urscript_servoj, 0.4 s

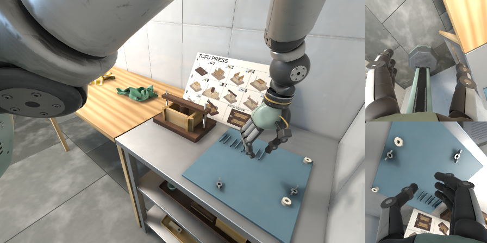R joints 32 135 -77 110 -45 26 3, 135 -674 133, 1 3 -100, 23 97 3, 36, tips 0 -27 145, 23 26 146, 0 26 147, -23 26 146. L joints 118 8 -109 99 -71 25 -90, 486 -12 189, 0 0 -100, 0 -100 0, 126, tips 0 76 145, 23 -74 147, 0 -74 147, -23 -74 147. Torso joints 717. Base. Camera -195 -368 483, 81 -19 -55, -22 -97 0
servoj([0.5582, 2.3523, -1.3417, 1.9119, -0.7878, 0.4475, 0.0553]) # right
rq_move(183) # right
set_thumb([0.000, -0.027, 0.145]) # right
set_index([0.023, 0.026, 0.146]) # right
set_middle([0.000, 0.026, 0.147]) # right
set_ring([-0.023, 0.026, 0.146]) # right
servoj([2.0518, 0.1408, -1.9093, 1.7192, -1.2350, 0.4322, -1.5711]) # left
rq_move(0) # left
set_thumb([0.000, 0.076, 0.145]) # left
set_index([0.023, -0.074, 0.147]) # left
set_middle([0.000, -0.074, 0.147]) # left
set_ring([-0.023, -0.074, 0.147]) # left
set_torso([0.717])
set_base([0.000, 0.000, 0.0000])

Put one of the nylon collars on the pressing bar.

servoj([0.6562, 2.3742, -1.6078, 1.7934, -0.7032, 0.4667, 0.0755]) # right
rq_move(186) # right
set_index([0.023, 0.025, 0.146]) # right
set_middle([0.000, 0.025, 0.147]) # right
set_ring([-0.023, 0.025, 0.146]) # right
servoj([2.0515, 0.1396, -1.9102, 1.7170, -1.2352, 0.4325, -1.5723]) # left
set_base([0.000, 0.000, 0.0003])
